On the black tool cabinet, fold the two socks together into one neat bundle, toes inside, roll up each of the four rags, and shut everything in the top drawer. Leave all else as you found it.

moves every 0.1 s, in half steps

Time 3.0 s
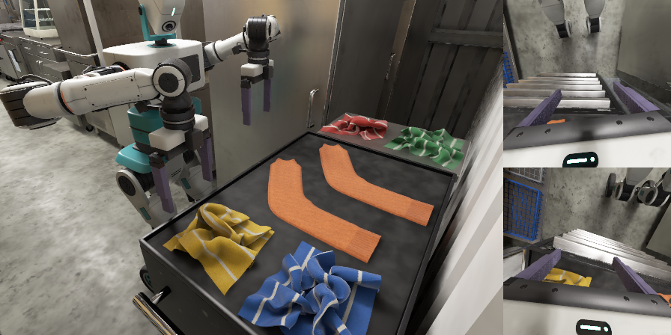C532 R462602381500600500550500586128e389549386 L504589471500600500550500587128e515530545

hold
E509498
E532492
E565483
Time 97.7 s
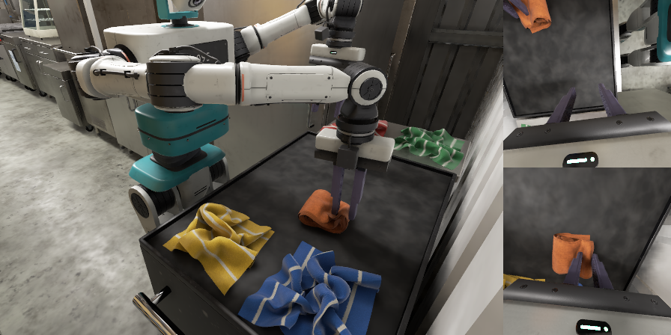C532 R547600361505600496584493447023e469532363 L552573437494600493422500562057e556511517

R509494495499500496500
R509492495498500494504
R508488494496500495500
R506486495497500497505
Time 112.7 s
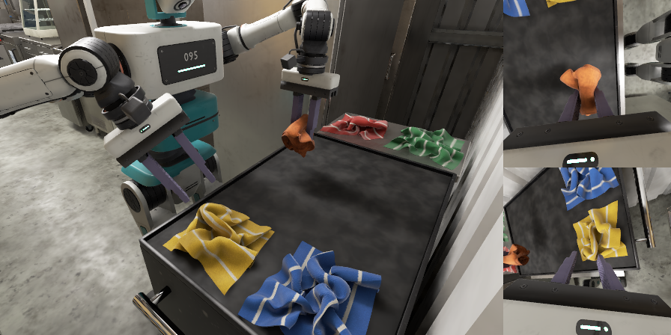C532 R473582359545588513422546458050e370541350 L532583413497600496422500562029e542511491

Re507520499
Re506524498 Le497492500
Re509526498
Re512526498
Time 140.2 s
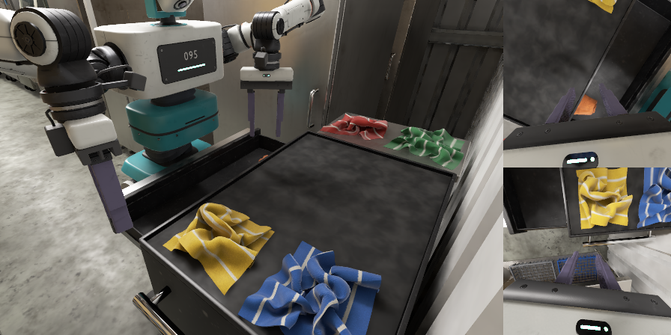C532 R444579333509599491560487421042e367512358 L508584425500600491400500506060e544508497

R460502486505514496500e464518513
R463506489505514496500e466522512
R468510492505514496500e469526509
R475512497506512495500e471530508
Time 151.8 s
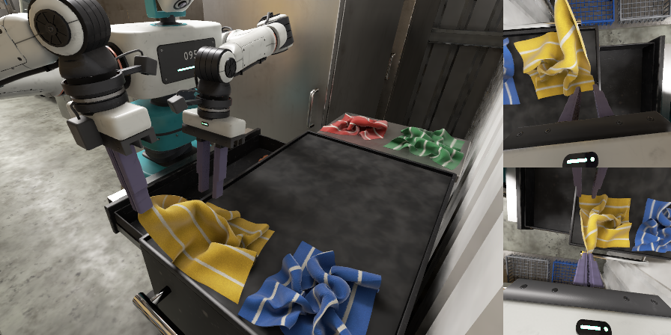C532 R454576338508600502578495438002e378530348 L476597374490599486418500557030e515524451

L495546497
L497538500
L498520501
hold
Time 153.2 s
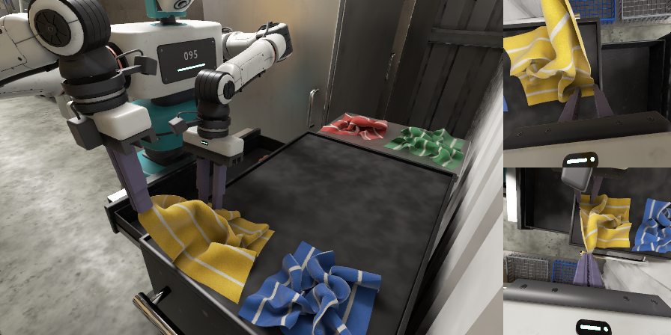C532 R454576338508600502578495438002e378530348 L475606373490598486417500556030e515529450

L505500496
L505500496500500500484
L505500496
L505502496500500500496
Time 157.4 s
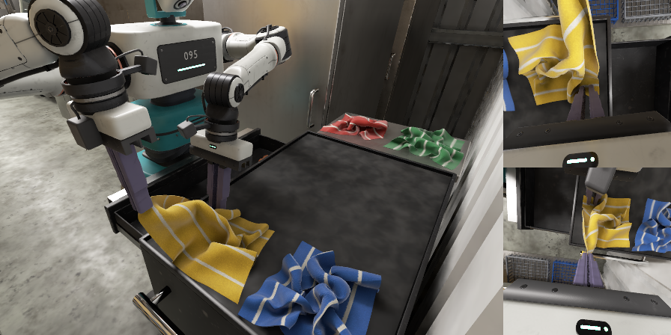C532 R454576338508600502578495438002e378530348 L479606370490598485417500556004e514530449

L505504496
L506504498500500500495
hold
L503506497
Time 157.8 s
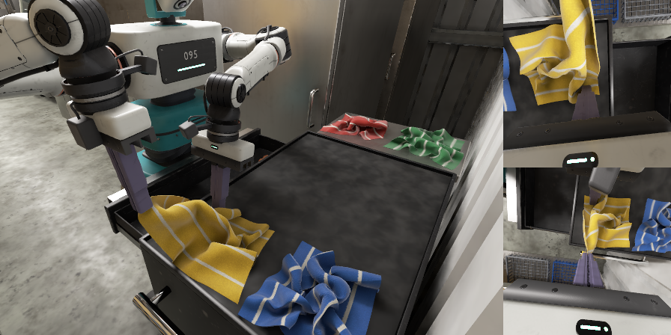C532 R454576338508600502578495438002e378530348 L480606369490598485417500556000e514531449

hold
L502504499
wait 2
L501496502494500502510
L501490504487500503515
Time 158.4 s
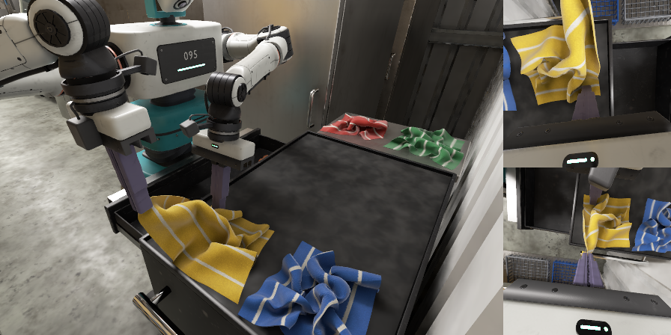C532 R454576338508600502578495438002e378530348 L480606370490598484418501557000e515530450

L498488507487500503500
L492492509493500503523
L489496509494500502500
L489498509494500499509
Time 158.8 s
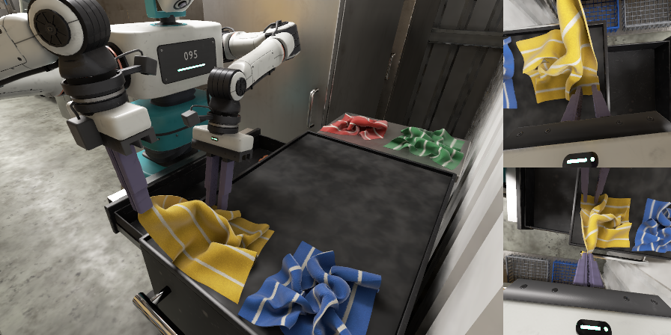C532 R454576338508600502578495438002e378530348 L478604372488596476417504556032e521528454

L491500508494500499500
L492500506496500501500
L494502505
L495506504
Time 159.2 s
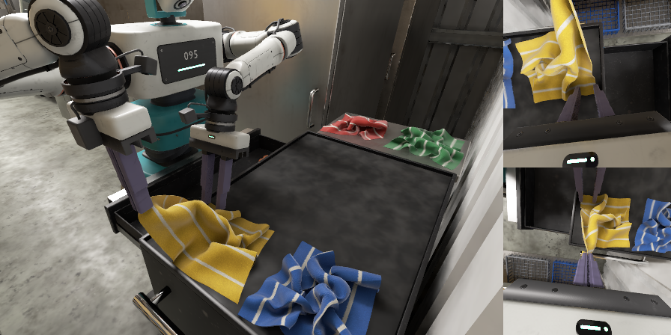C532 R454576338508600502578495438002e378530348 L477604373488596473417505556032e522527455

L497510503
L498512501
L500508500
hold
L500506500
hold
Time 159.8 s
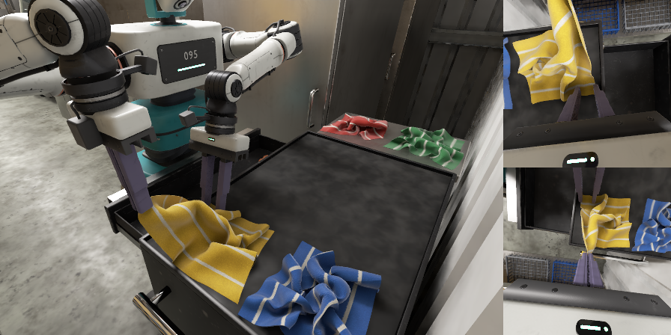C532 R454576338508600502578495438002e378530348 L477606373488596473417505556032e522528455

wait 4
L500504500
hold
L500506500499500498495
L502506499
L503506497500502500489
L506506498
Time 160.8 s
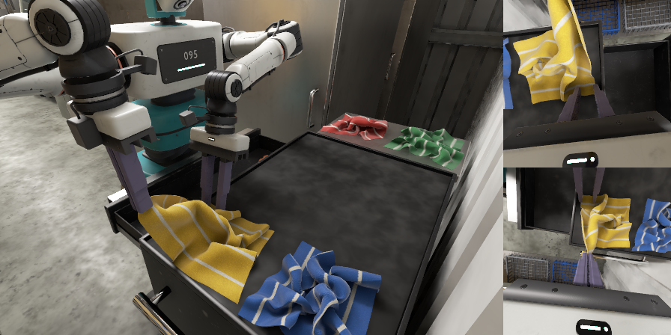C532 R454576338508600502578495438002e378530348 L477606373487595473418505557029e522528455

L509504495502500499486
L509504495
L506504495499500498495
L506504495
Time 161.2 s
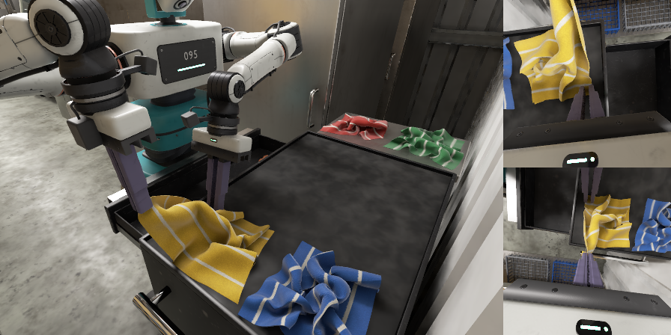C532 R454576338508600502578495438002e378530348 L478606372488596473418505557010e522528455

L507504497500500500497
L507504497
L506504495500500500495
L505504496
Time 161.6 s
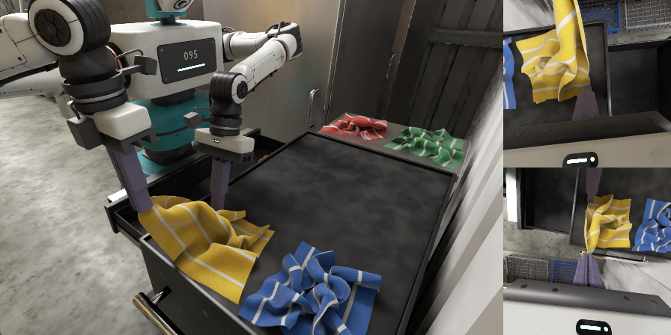C532 R454576338508600502578495438002e378530348 L479606371487595473418505557000e522529455

hold
hold
L505498493504500502500
L507494487508502504500
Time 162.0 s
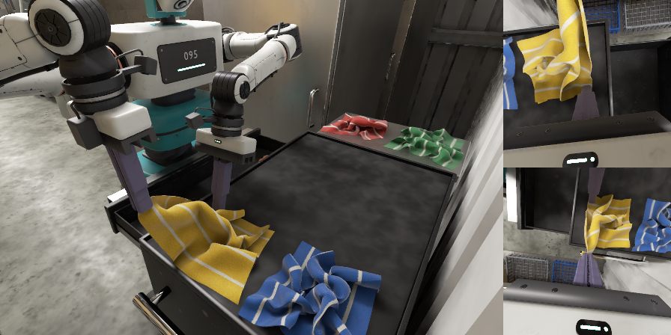C532 R454576338508600502578495438002e378530348 L480605370486596475418503557000e522529454

L504496479508504504500
L502500480506504501500
L500506487
L499510496
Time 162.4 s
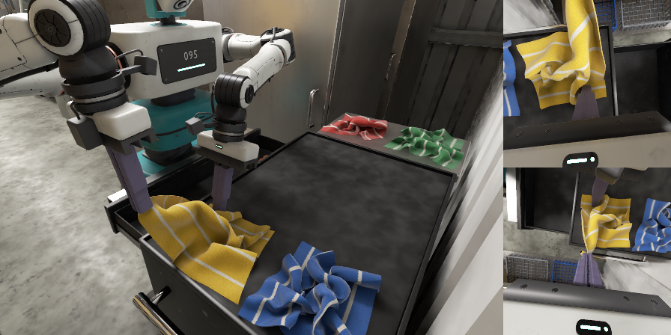C532 R454576338508600502578495438002e378530348 L480606367485597479419500559000e517532451

L502508499500500500500
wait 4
L503504500
hold
hold
hold
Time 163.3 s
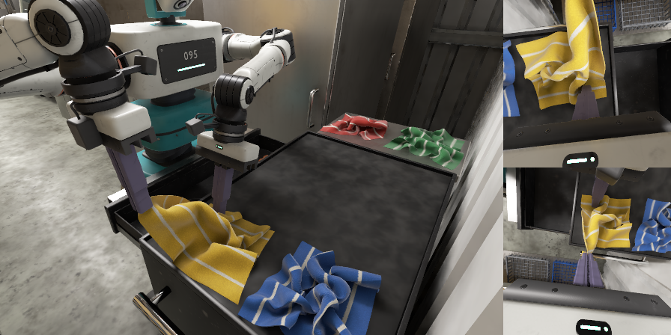C532 R454576338508600502578495438002e378530348 L480606367485597479419500559000e517532451

R501500502 L505504503
R504500505 L509506508502500499500
R509500508 L514506514503502497500
R513500513502500499500 L515508519505502496500
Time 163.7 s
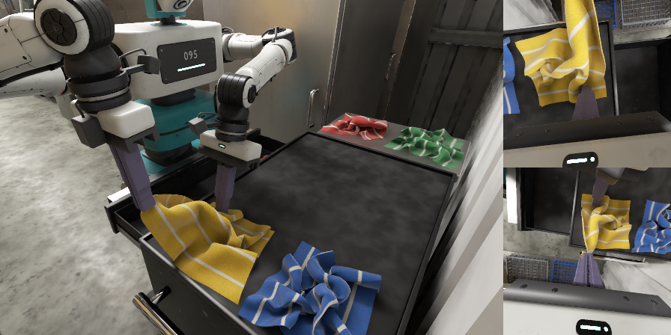C532 R456576339508600502578495438002e378530347 L482606369486597480420500560000e518532452

R513502516503500497500 L516508520505500496500
R513502516503500497500 L519508523505500496500
R515500516503500497500 L522508524506502498500
R517500517e507490499 L522508524506502498500
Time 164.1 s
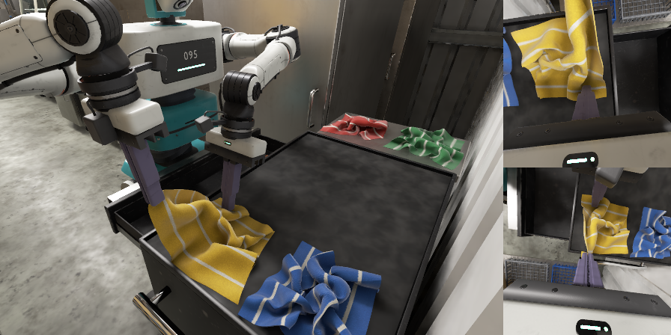C532 R459576343510599504578495438002e380530347 L486606373487598483420500561000e521531454

R518500519504498499500 L522508524506500495500
R519500521 L521508527506500495500
R520502522503500497500 L523508525505500496500
R523500525 L524508527505502496500
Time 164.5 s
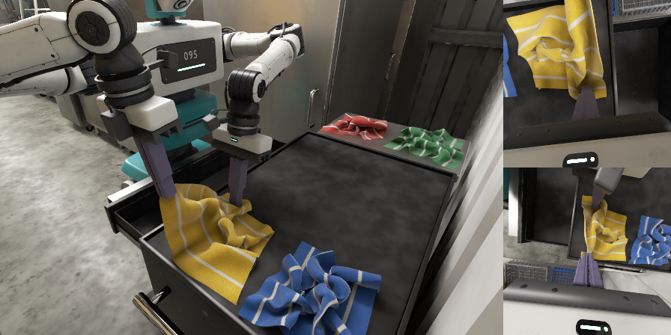C532 R463576348511599506578495438002e382528347 L490606378490598486420501561000e524529456

R523500525503500497500 L524508527506502495500
R524500527503500497500 L525508528507500497500
R527500527503500497500 L527506530507500497500
R528500529503500497500 L527506530505502496500
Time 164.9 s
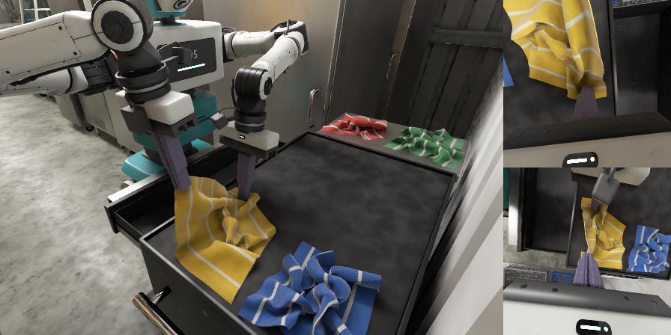C532 R468576354513599508578495438002e386527346 L495606384492599490421500561000e527528459

R531502532503500497500 L529506530505502496500
R529502533503500497500 L529506530505500496500
R525500528 L524506527505500496500
R519500521 L519506521
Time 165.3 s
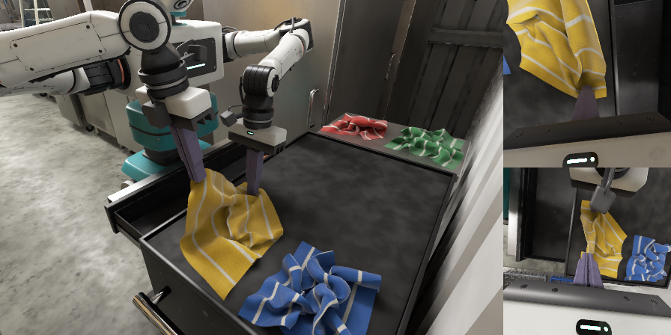C532 R474576361514599510578495438002e391526345 L500606389495600492422501562000e531527463

R512500511502498499500 L511506514
hold
hold
hold
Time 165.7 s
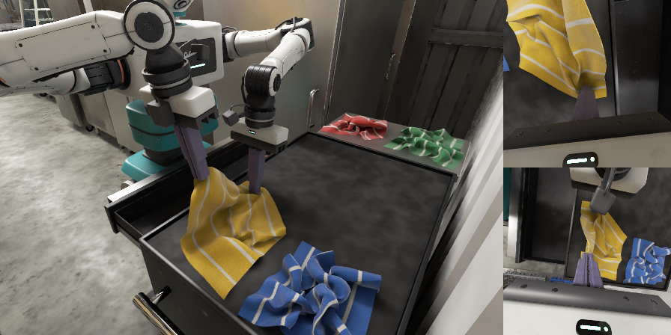C532 R475576362515598511579495438002e392526345 L501606390495600493422500562000e532527464

hold
L501506502502500499500
hold
R500500497
hold
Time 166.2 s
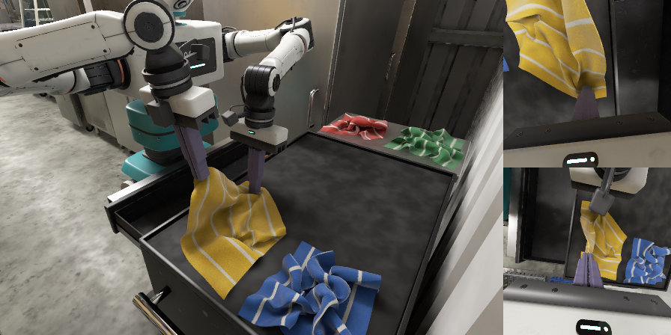C532 R475576362515598510579495438002e392526345 L501606390495600493422501562000e532527464

R502500499
hold
hold
L498498504503500497500
L496490508506500495516
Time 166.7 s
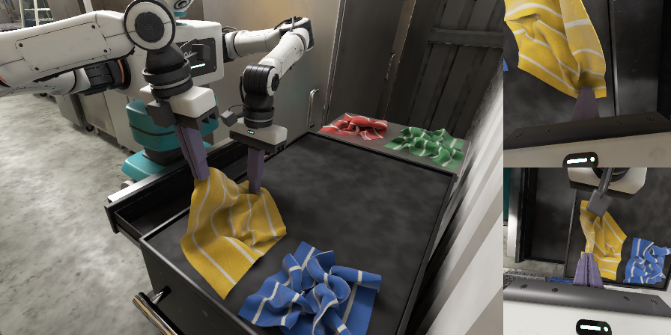C532 R475576361515598510579495438002e393526345 L500606391496600495422500562000e531526463

L492490512506500495500
L488496514505500496531
L488500517502500496500
L488502517502500496531
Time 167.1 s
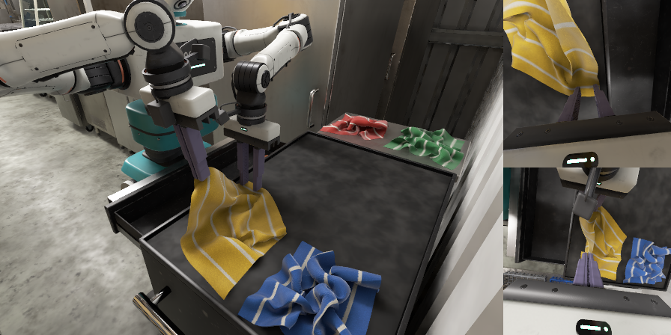C532 R475576361515598511579495438002e393526345 L498605394500600497422501562041e530524463

L488502514503500497500
L490502510503500497500
L494504505
L495506504
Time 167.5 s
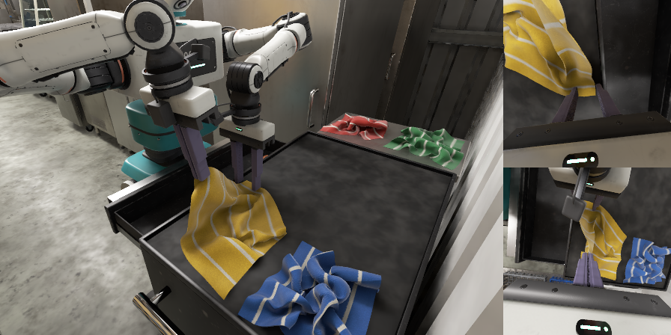C532 R475576361515598510579495438002e393526345 L496606396501600499422502562045e529523462

L497508503
L498508501
hold
hold
L500504500
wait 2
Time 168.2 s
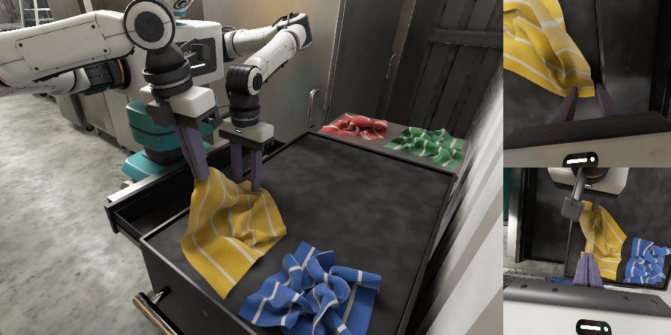C532 R475576361515598510579495438002e393526345 L496607396501600499422502562045e529524462

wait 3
L500504500503500500495
L502504499
L503504497501500502489
L505504496
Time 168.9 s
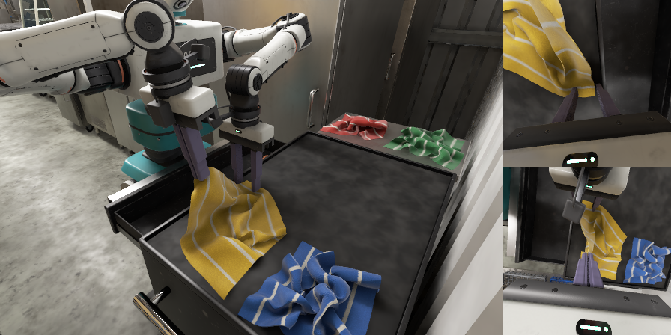C532 R475576361515598510579495438002e393526345 L496607396501600500422501562044e529524462

L506504495500500500485
L505504496
L505506496500500500495
L505506496
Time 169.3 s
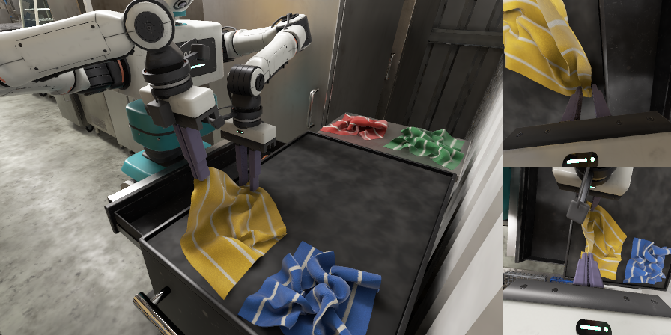C532 R475576361515598510579495438002e393526345 L497607395502600499422502562024e529524462

L505506496501500502495
L505506496
L505508496500500500495
L506508495
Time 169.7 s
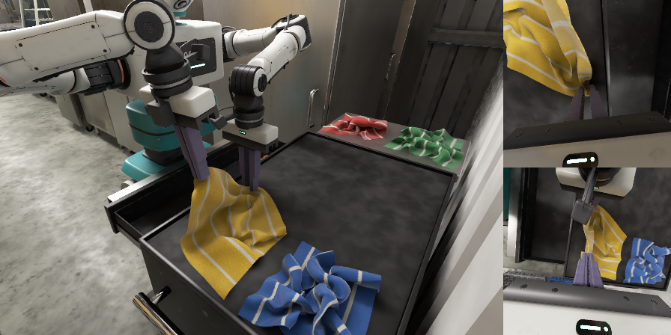C532 R475576361515598510579495438002e393526345 L498607394501600499422501562013e529525461

L506506498500500500496
L507508497
L507508497501500502497
L505508496
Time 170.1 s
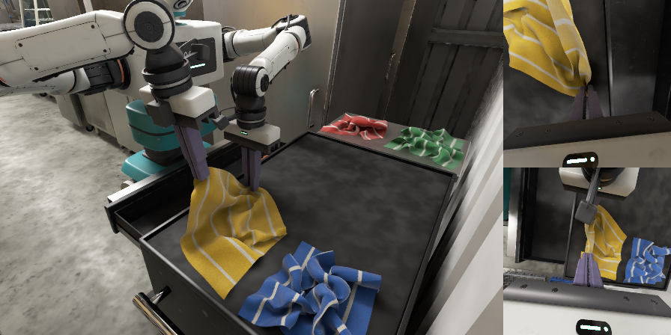C532 R475576361515598510579495438002e393526345 L499607394501600499422501562006e529525461

L505506496
L505506496
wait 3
L502508499
hold
L502506499
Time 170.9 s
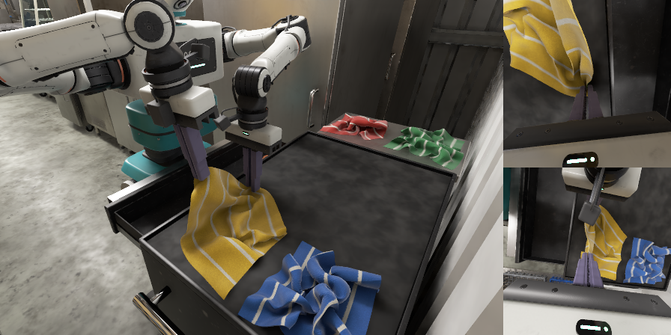C532 R475576361515598510579495438002e393526345 L500607393501600500422501562006e529525461

hold
hold
hold
hold
hold
hold
hold
hold
L503508500
hold
L502506499
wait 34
L503504500
L503502500
L500500500
L500500500
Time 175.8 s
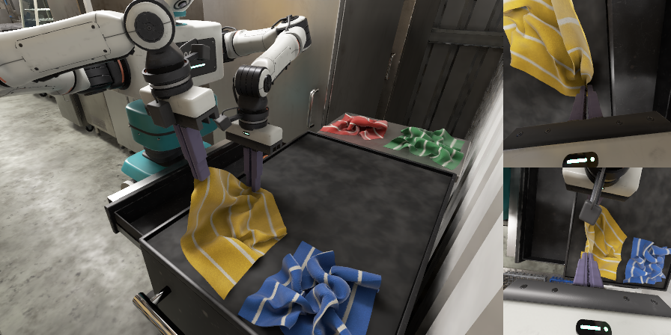C532 R475576361515598511579495438002e393526345 L500607393501600500422501562004e529525461

L500500500500500500495
hold
hold
hold
hold
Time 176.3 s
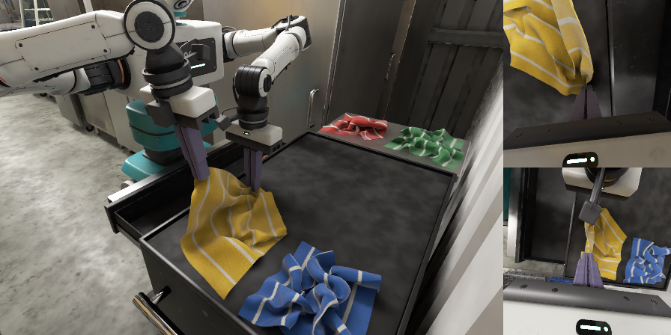C532 R475576361515598510579495438002e393526345 L500607393501600500422501562003e529525461

R501498502 L507488505497500500500
R504494502499500498500 L513474513494500499500
R508488504497500497500 L518460519493500501500
R509484505496500495500e503486503 L524450524490500500500
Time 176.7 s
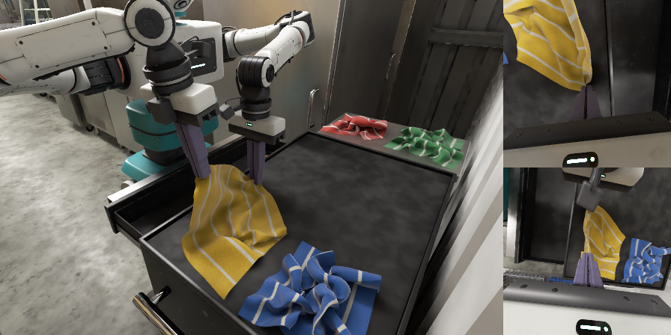C532 R476574362516598510578493438002e393526345 L503601396501600496422503562003e532522466

R511482507496500495500 L527446524490500500500
R515482509496500495500 L527448524490500500500
R516482507496500495500 L528448526490500500500
R518480509495500494500 L530448525492502499500
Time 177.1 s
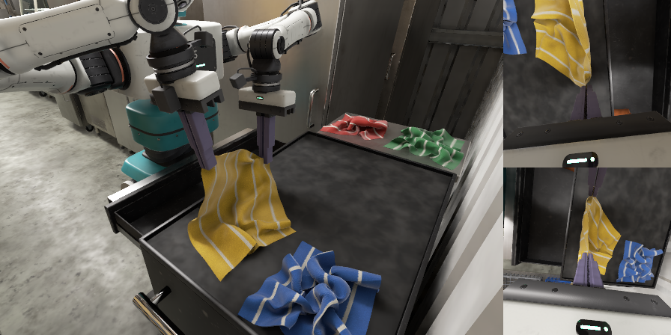C532 R479570363519598507578489439002e394523346 L509589401501599487422509562003e539516478

R520476512495500494500 L530448525492502496500
R523476512494500492500 L530448525491500495500
R527476514494500492500 L532448523489500493500
R531474519494500492500 L533450522491500492500
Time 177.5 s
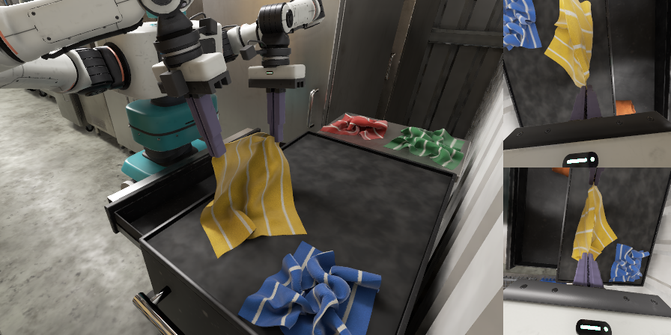C532 R484565366525597502577482439002e397520346 L515578407505598479423517561003e542511489

R533472519494500492500 L535450521491500492500
R532470518492500491500 L536450520489502493500
R534470516492500491500 L536450520489502493500
R535470515494500492500 L537448517491500492500e501480546
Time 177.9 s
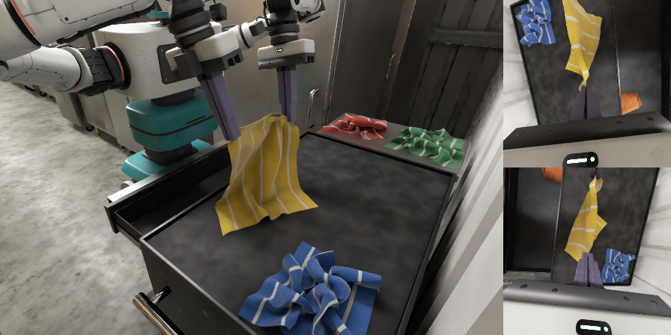C532 R491559370531595497576474440002e403516347 L523566411510595471424526560003e544508500

R536468512494500489500 L537450514490500490500
R536468510493500488500 L537452511488500489500
R537464508490500488500 L539450510490500488500
R542460505489500486500e520474512 L542448507489500486500
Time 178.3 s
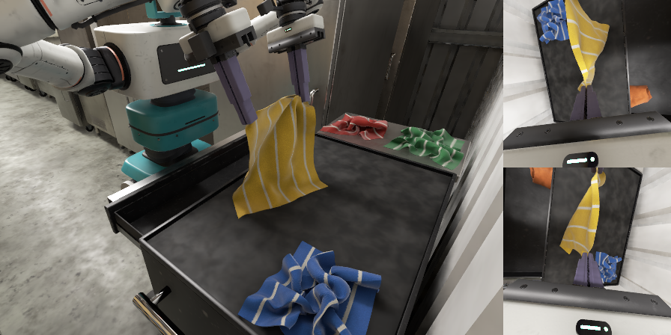C532 R499551373538592491573464442002e408512349 L532555414517592464427537558003e544505509

R545460502487500484500 L547446504489500486500
R547460498487498484500 L548448500490500485500
R547462495487498484500 L550452496489500483500
R547464488489500486500 L549458491487500484500
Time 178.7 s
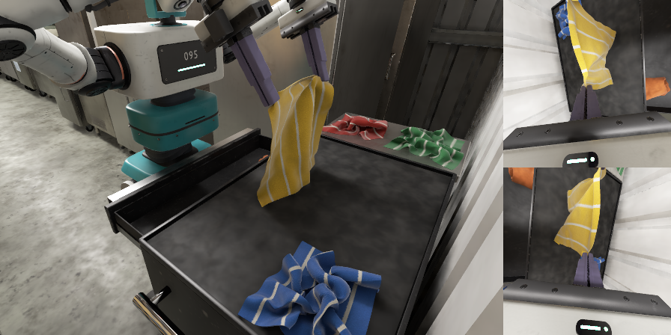C532 R510542373548586484569451446002e413508352 L542544414527586457432549554003e543503514

R546470484489500486500 L547466485489500486500
R546478481489500486500 L546474481489498486500
R547484472489500486500 L546480474489498486500
R549486468489500486500 L547482470489500486500
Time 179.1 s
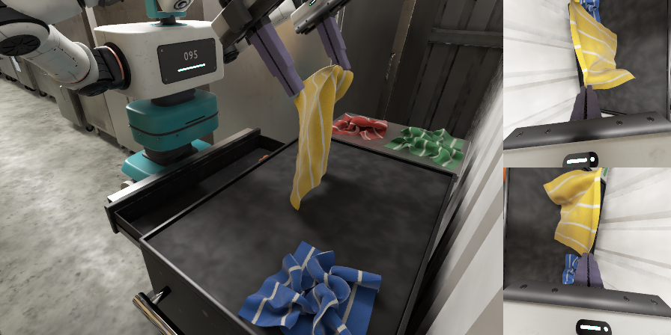C532 R520537368557579477563440451002e417507353 L553538410536579450438560549003e544503515

R551488464489500486500 L552486466490500488500e501502494
R552492463490500488500 L554490465490500488500
R545494466493500488500e512502503 L545492466491500489500
R533496474492500491500 L534496475492500491500
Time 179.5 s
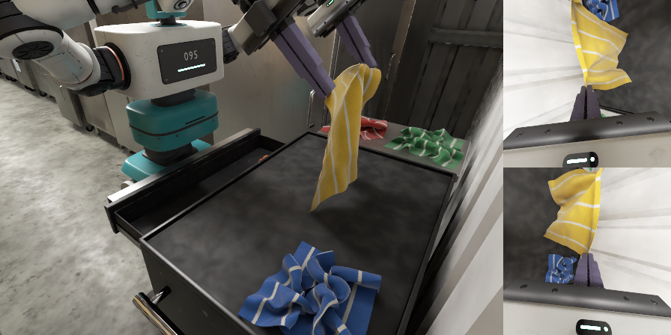C532 R531535361564572472558432455002e421508354 L564535403543572445443569545003e544504512

R517498486 L517498486
L505500496
hold
hold
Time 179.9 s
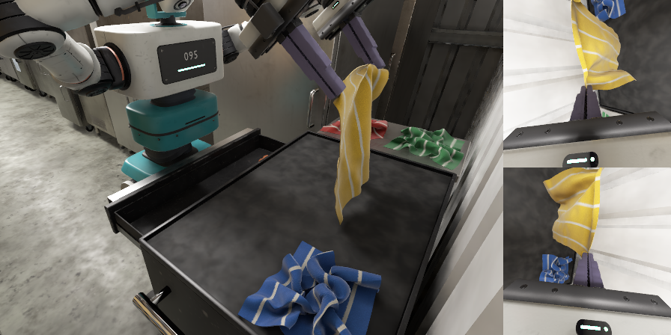C532 R534535359565570470556429457002e422508354 L566535401544570443445571544003e544505512

hold
hold
hold
R497500500
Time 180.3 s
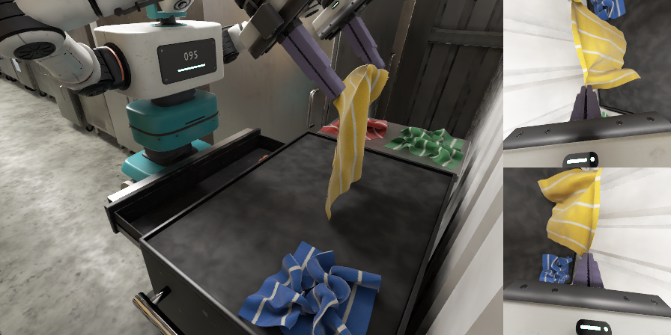C532 R534535359565570470556429457002e422508354 L566535401544570444445571544003e544505512

hold
R500498500
hold
R500500500
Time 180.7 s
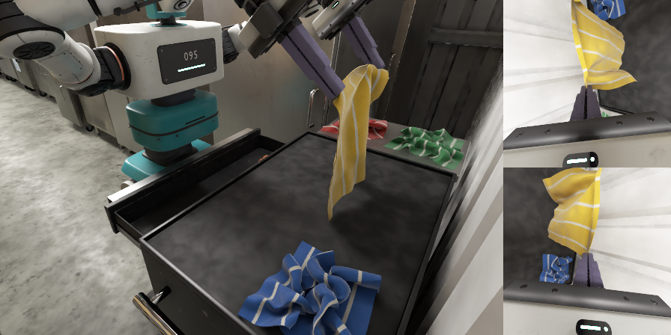C532 R533535359565570470556430457002e422508354 L566535401544570444445571544003e544505512

hold
hold
hold
hold
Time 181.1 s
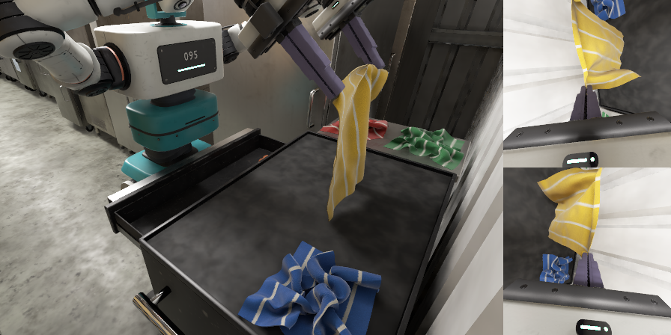C532 R533535359565570470556429457002e422508354 L566535401544570444445571544003e544505512

hold
hold
hold
hold
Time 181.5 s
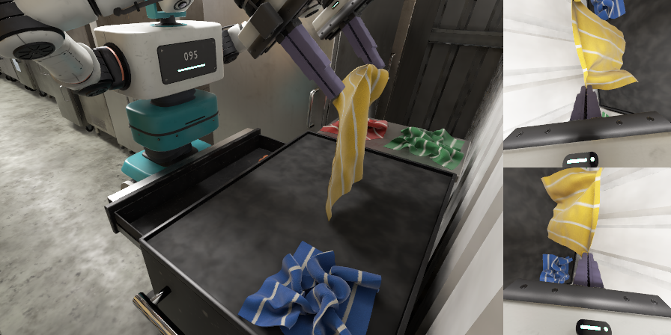C532 R533535359565570470556429457002e422508354 L566535401544570444445571544003e544505512

hold
hold
hold
hold
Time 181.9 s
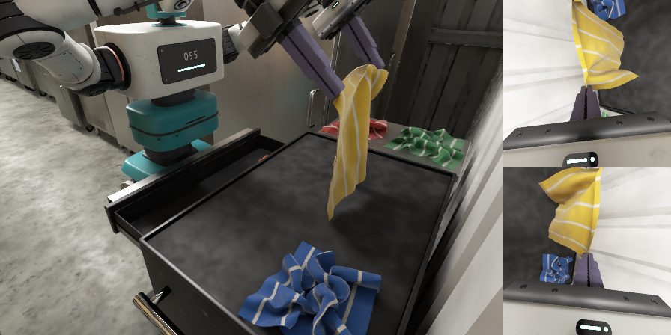C532 R533535359565570470556429457002e422508354 L566535401544570444445571544003e544505512

hold
hold
hold
hold
